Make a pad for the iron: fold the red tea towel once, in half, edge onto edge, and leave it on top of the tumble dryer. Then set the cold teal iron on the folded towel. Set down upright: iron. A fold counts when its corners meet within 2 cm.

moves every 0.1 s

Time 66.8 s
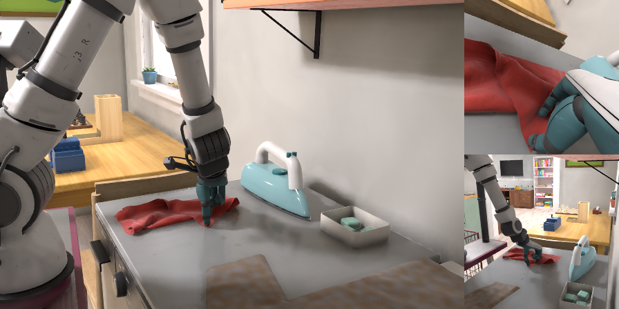C516 R489605489500600500506500600016t515525625i515568626m506544574r490541566e465469426

R499502502t500505500i500495500
R499503502t500506500i500493500
R499503502i501493500
R499503503t501505500i501493500
R499503503t500506499i501491499
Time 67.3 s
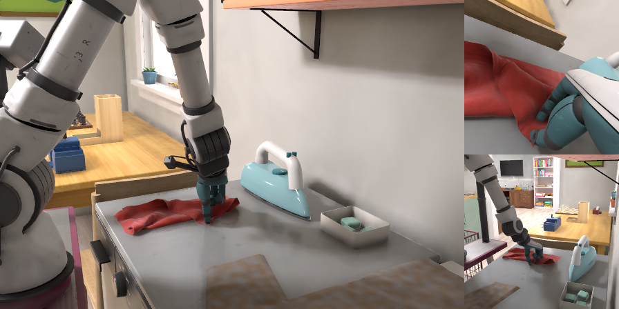C516 R489605491500600500506500600006t515531625i515561626m506544574r490541566e465469427

R499503502t500506499i501492499
R499503502t500505500i501493500
R499503502i501494499
R499503502t500504500i501494499
R499503502t500503500i501494498
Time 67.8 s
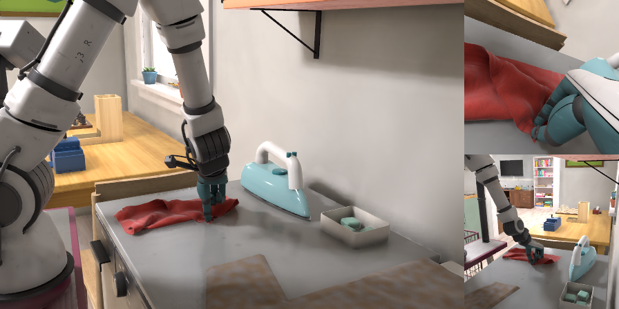C516 R489605492500600500506500600000t514536625i517552626m506544574r490541566e466470428

R499503503t501501500
R500503503t501509497i501493497
R500503503t503526490i504479490m500500497r500500497
Rt506540479i507466479
Rt507544474i509462473m500500497r500500497
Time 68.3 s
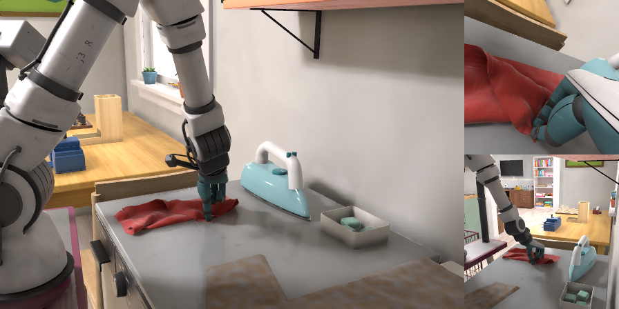C516 R489605493500600499506501600000t514535625i517548624m506544572r490541564e466470428

R499503501m500500497r500500497
R499501501t507544474i509463473m500500497
R501494503499499499500i509462473m500500497r500500497
R503484507498499499500t511529482i505479483m500500497r500501497
R504476513497500500500t510521488i503486489m500500497
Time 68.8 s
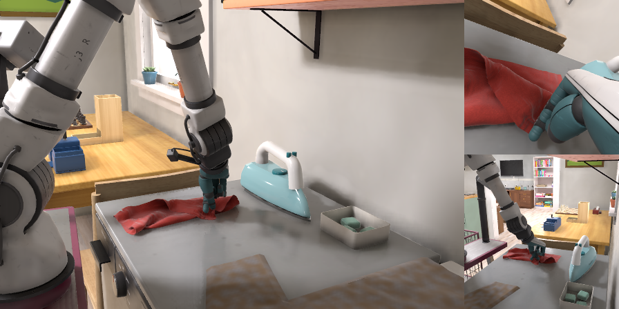C516 R490602495500600497505503600000t510558614i522524611m506546568r490541559e464469428

R506475519497500500500t510519490i502491493m500500497r500501497
R509479525496499500500m500500497
R510485528495499500500t509518489i503488490m500500498r500501498
R511493531495500500500
R511500531495500500500t507514492i502489491m500500498r500501498
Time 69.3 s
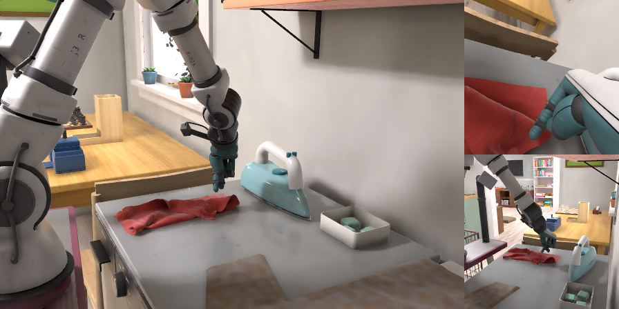C516 R495595508500599489504511599000t511561614i521527614m506549568r490543556e457467438

R510507526496500500500t506506497i502496497m500500497r500501498
R508509522t504499501i501503502m500500497r500501498
R504506512499500500500t503492504i499511506m500500497r500501498
Rt503486506i499518509r500501498
Rt503483507i499519510m500498499r500501500
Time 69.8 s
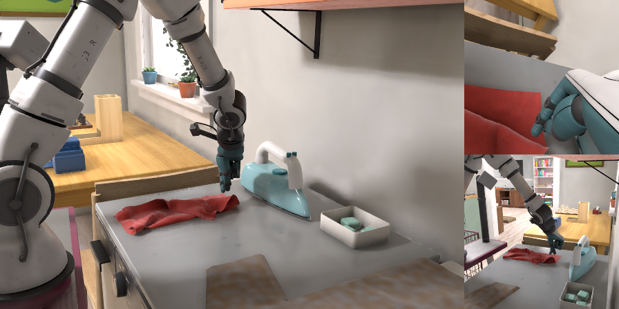C516 R498598516499599486504514599000t510553618i520537619m506550565r490544553e460472448

Rm501496500r500499503
Rt502490503m501495501r500498505
Rt503486504i500512505m500496509r500496512
Rt503488503
R500498499t503491503
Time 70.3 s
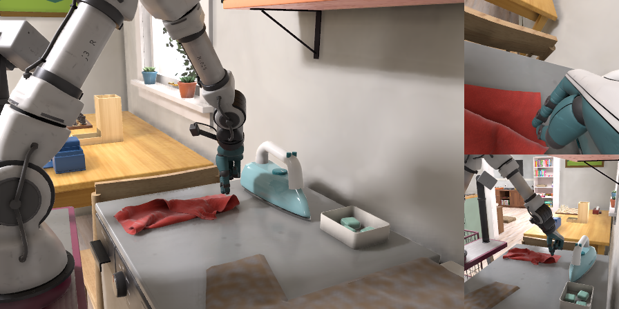C516 R498598516499599486504514599000t510541621i520549625m506544572r490540564e460472448

Rt502496501
Rt501498501
R499499500t501499501i499501500
hold
R498497493502498500500t501489501i497516501
R497494480505495500500t501487501i497523502
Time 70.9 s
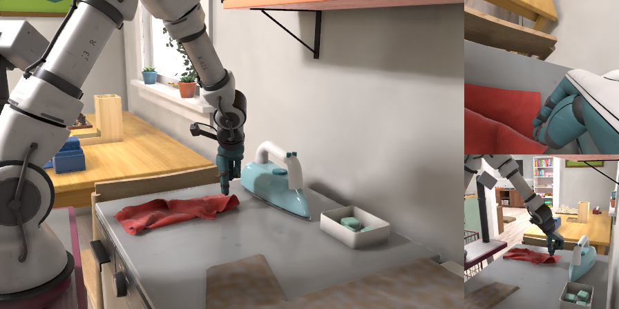C516 R498598515500599487503513599000t513534624i518553626m506544574r490540566e460471446

R497492466509493500500t501489500
R496491458511491500500t501495500i498508499
R496490458511491500500t501499500e505494457
R496491465510492501500e500496469
R497494477507494501500
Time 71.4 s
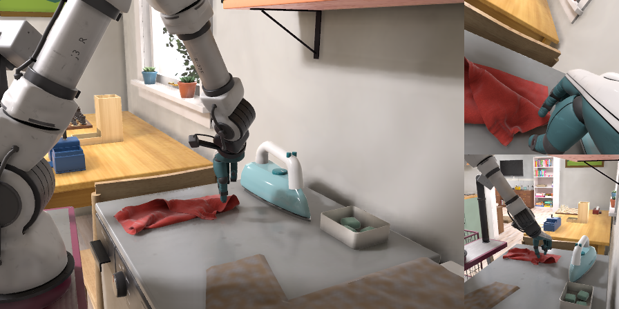C516 R497594497500600504489496599018t514524624i515570626m506544574r490540566e463468425

R498497488
hold
hold
hold
hold
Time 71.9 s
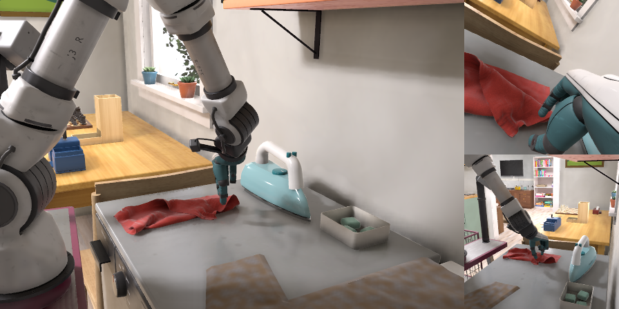C516 R497593494499600507487493599018t515524624i515570626m506544574r490540566e463468423

Rt501500500
hold
hold
R498499501
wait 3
R497502499499496500500
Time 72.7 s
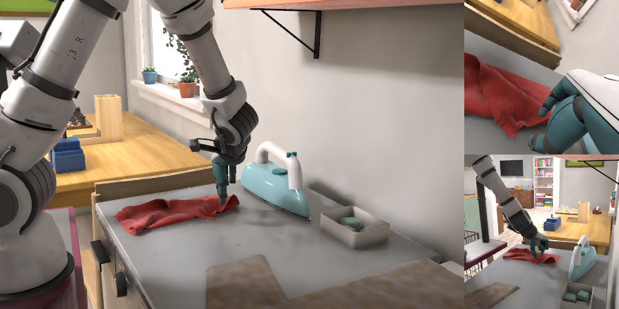C516 R496593494499600507486493599018t515524624i515570626m506544574r490540566e463468423

R496505497498492500500
R494508495497489499500
R493510494496487499500
R492511494496486499500
R493512494496487499500
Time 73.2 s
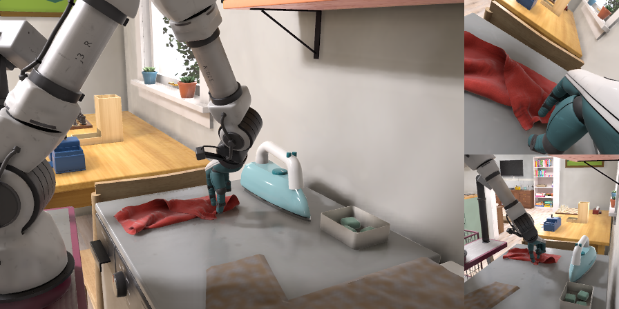C516 R494599491500600501465499594018t515524624i515570626m506544574r490540566e467470426

R494514495497491499500
R496515498
R498510499
R499503500i500499499
hold
hold
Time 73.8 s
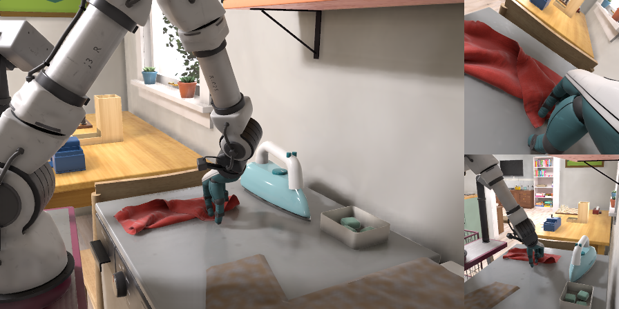C516 R493604490500600499460501592017t515524624i516569625m506544574r490540566e472473427

R499499500
R499501500
R499503500
R499505500
R499504500
R499499500i499501501
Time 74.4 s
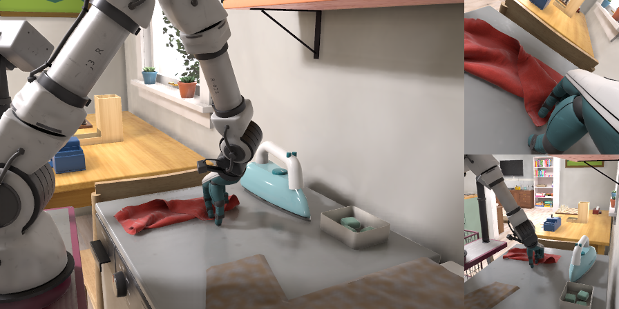C516 R493606490500600499460501592017t515524624i516568625m506544574r490540566e473474427

Rt500504499i500499500
Rt501510498i501492498m500500498r500501498
R499499500t501516496i502485496m500500497r500500497
Rm500500497
Rt501509498i501492498m500500497r500500497
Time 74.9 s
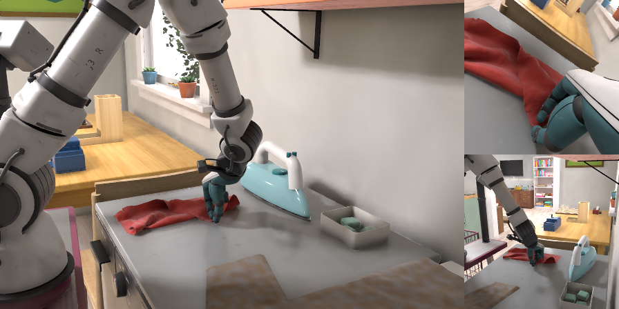C516 R493605490500600499460501592000t516538621i517556622m506544571r490540564e473474427

Rt499486503i498513503m500500502r500500502
Ri498515504m500500502r500500503
hold
Rm500500502
Rt500499501
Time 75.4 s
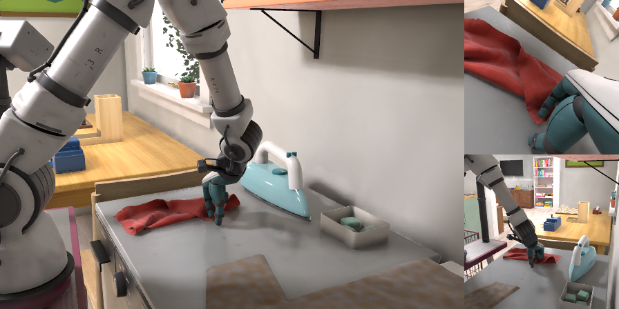C516 R493605489500600499460501592016t515525624i515568625m506544573r490540566e473474427

Ri499502500
R499497500t500498500i499505500
R499493500t500498500
R499489500500499499500i500503500
R499487500i500499500
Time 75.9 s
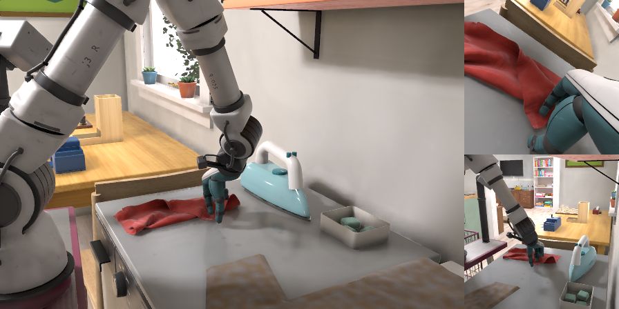C516 R493603489501600499459501591021t515522624i515573625m506544574r490540566e471473427

R500489499
Ri500499500
R499498500
hold
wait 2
R499503499t500504500i500497500
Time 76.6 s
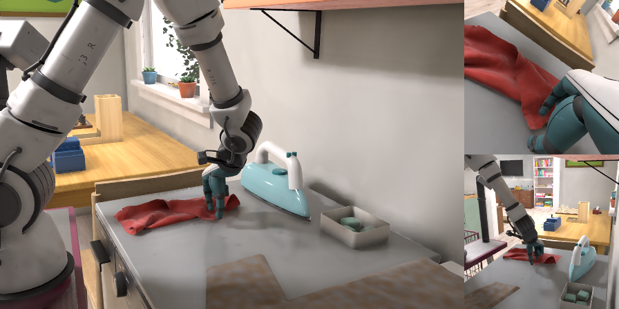C516 R493601489501600499459501591020t515522624i515572625m506544574r490540566e469471427

R499507497t501512498i501489498m500500498r500501498
R499510497t500505499i500496499m500499500r500501500
R499509499t500498500i500501500m500500501r500500501
R499505500
hold
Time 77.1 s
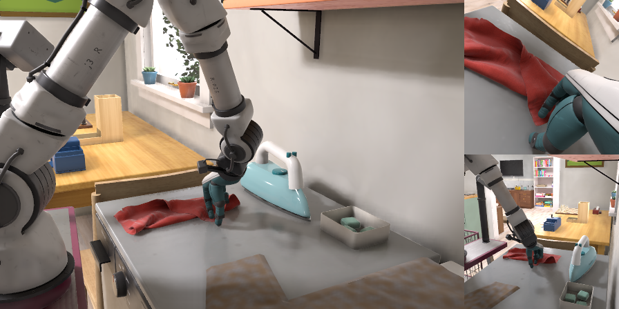C516 R493605488501600499459501591015t515526624i515568625m506544574r490540566e472474426

hold
R498499499
R498500497
R498500495i499501501
R499499492
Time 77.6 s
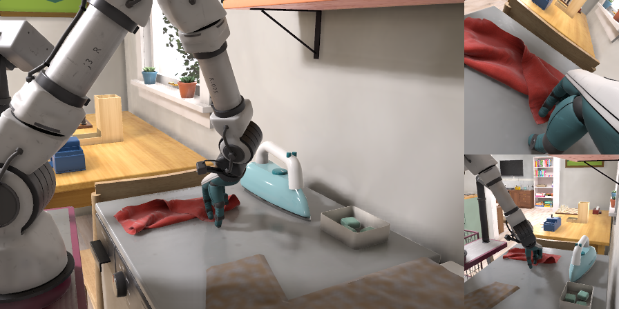C516 R493605487501600499459501591017t515525624i515570625m506544574r490540566e472473425

R499500489
R498500489
R498500490500500500500
R498499492
R499493495500501500500i501498499
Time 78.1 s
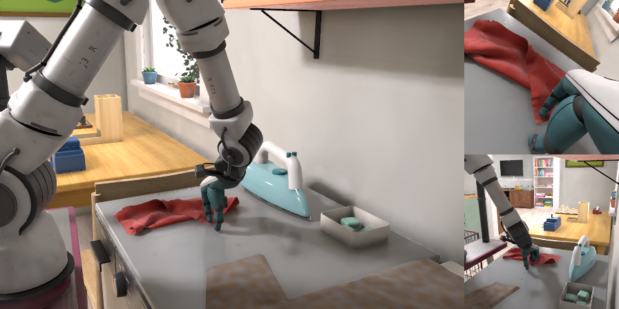C516 R492605482501600500459501591017t515524624i515570626m506544574r490540566e471473423

R498487499499502500500
R498486503500505500500
R497490506500507500500
R497494507500508500500
R496495507500507500500
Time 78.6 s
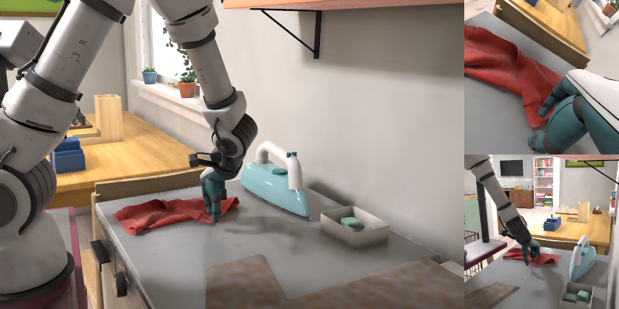C516 R492600484500600499469501595017t515524624i515569625m506544574r490540566e466469422

R496495507500507500500
R497496506500506500500
R498497504500504500500
hold
hold
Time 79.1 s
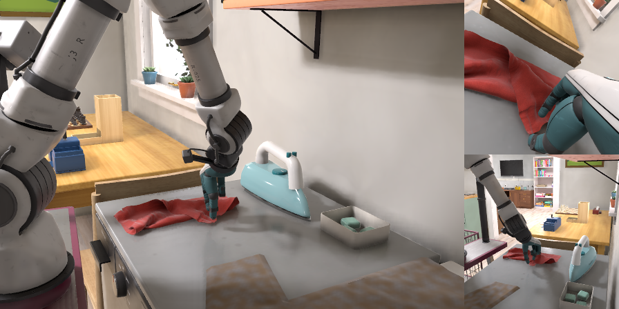C516 R491599486500600499476501597017t515524624i515569625m506544574r490540566e464468422

R497501505501500500500
R495503510502500500500
R494506513502500500500
R494508513502500500500
R495509509
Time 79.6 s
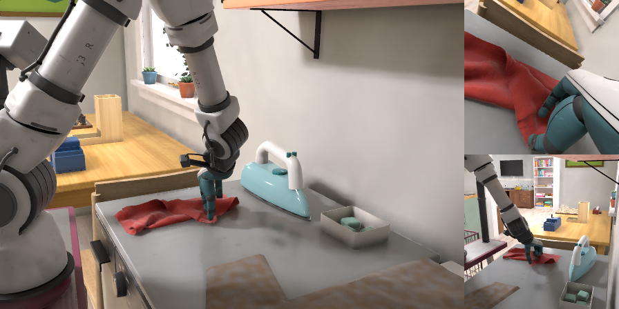C516 R489603491500600502476498597017t515524624i515569625m506544574r490540566e468471423

R497508504
R499506501
R499504500
R499502500
Rt500503500i500498500r500500499
Rt501508499i501493499m500500497r500500497
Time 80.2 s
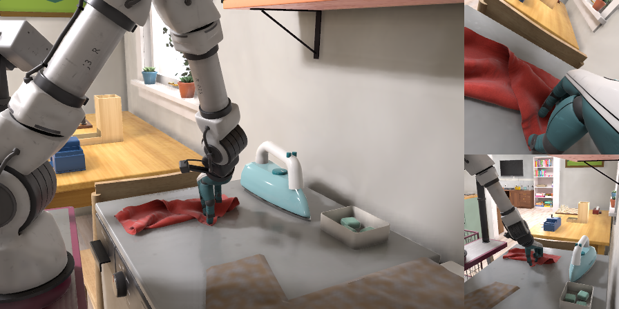C516 R489605492500600502476498597016t515525624i516569625m506544574r490540566e472473423

Rt501513497i501489497
Ri501491498m500500497r500500497
R499500500499500500500t500504499i500497499m500500497r500500497
Rt499498501i499502501m500500497
R499499501498500499500t499496502i499503502m500500497r500500497
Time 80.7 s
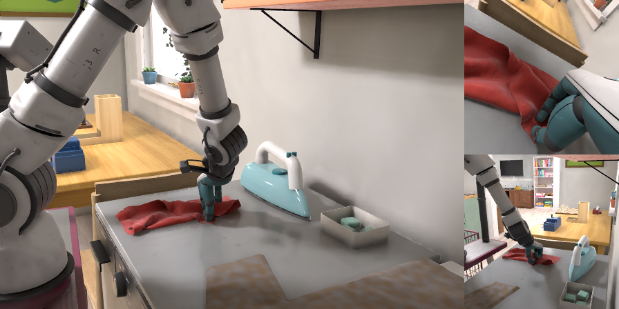C516 R489606491500600501476499597001t516536622i516559623m506544569r490540561e472473423

Rt499496502i499504502m500500497r500501498
Rt500497501i500503501m500500499r500501499
Rt500499501i499502501m500500501r500501501
Rm500500503r500500502
Rt500499501i499502501m500500503r500499503
Rm500500503
R499501500i500501500r500500502
hold
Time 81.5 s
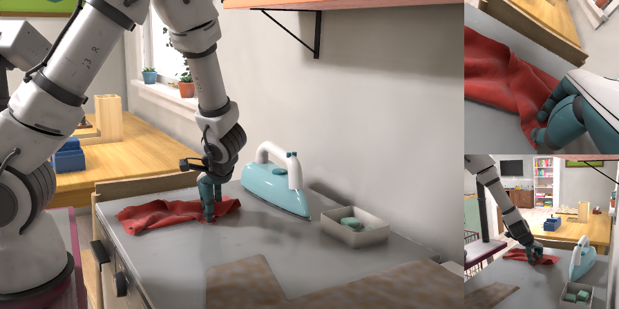C516 R489605492501600500476500597004t515533624i516561624m507544571r490541563e471473424

Rt500499500m500500501r500500501
Ri500501501r500500501
hold
R499501500499499500500m500500501
R499500500495498499500t500497501i499504501r500500501
R499499500491496498500t500493501i499508501m500500502
R499499500491494497500t500491500i499509500r500500502
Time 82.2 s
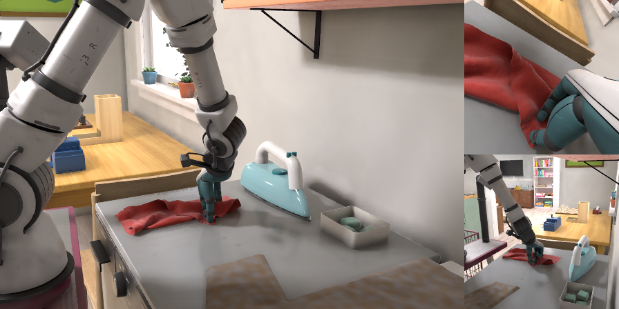C516 R489605491503600492472508596009t515529625i515563625m507543573r490541565e468471428

R500499499494493498500i500510500
R501500498498493499500i500509501
R501500497500493500500t500498500i500508501
R501500496501496501500
R500501497501498501500i499506500
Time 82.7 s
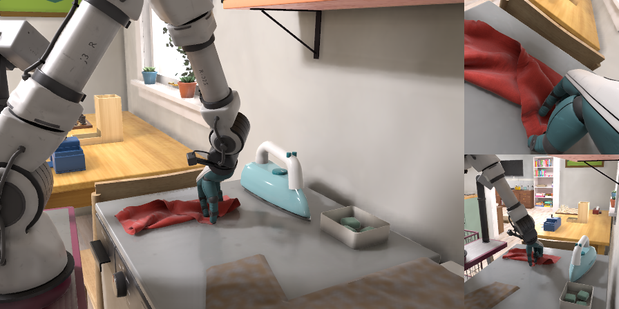C516 R490605490504600491463510592020t515523624i515572625m507544574r490541566e467471431

R499501499501500500500
Ri499503501
R499500500
hold
R499501500500500500500t500505500i500497500
R498503501503500502500i500495500
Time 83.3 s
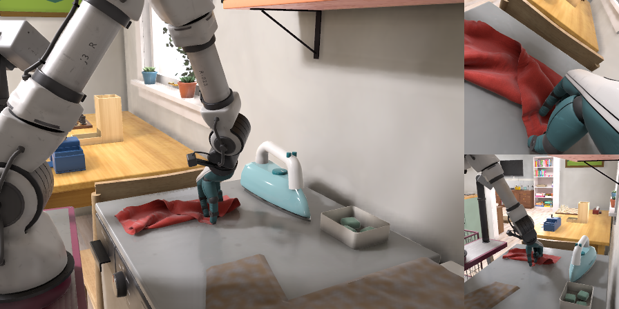C516 R490605490504600492463508592019t515523624i515572625m507543574r490541566e468471430

R498504501506500503500i500495500
R498503501505500502500t500504500i500495500
R498503502503500501500t500504500i500495500
R498503503t500504500i501495500
R498502502t500504500i500496500
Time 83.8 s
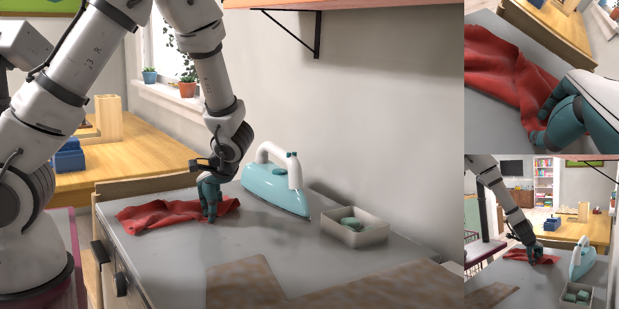C516 R489605491501600500463500593008t515530624i515564625m507543574r490541566e472473426

R497503503t500504500i500496500
R497503503t500504500i500496500
R497503503t500504500i500496500
R497503503t500504500i500496500e502502505
R497503503t500505500i500496500
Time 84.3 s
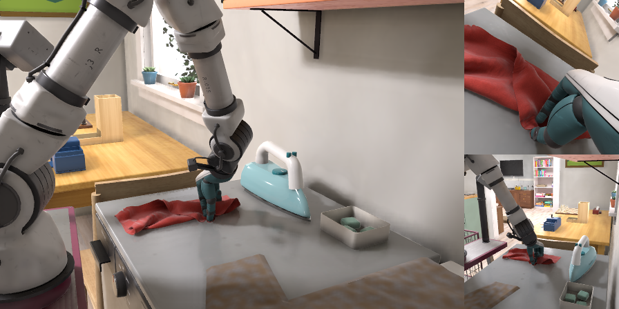C516 R489605493501600500463501593001t515535624i516558625m507543574r490541566e472473428

Rt500505500i500497501
R498503501t500505500i500497501
R498503501t501505500i501496500
Rt501506500i501495499
R498502500t501504500i501494499
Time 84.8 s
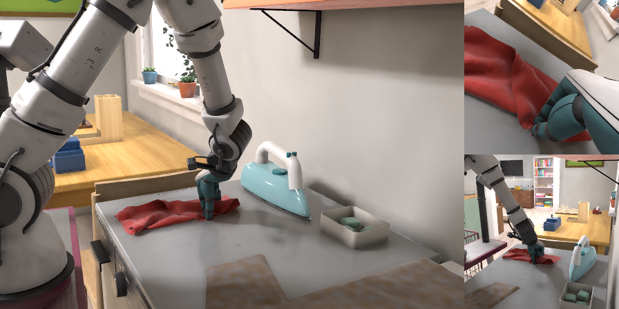C516 R488605494501600500463501593000t515539625i517553626m507543574r490541566e471473428

R498497501499501500500t501502499
R499491503499502499500t502513495i502488496r500500499
R499486504498502499500t503531486i505474487m500500497r500500497
R499486503498502499500t506546475i508462474
R499490502t507546473i509461471m500500497r500500497
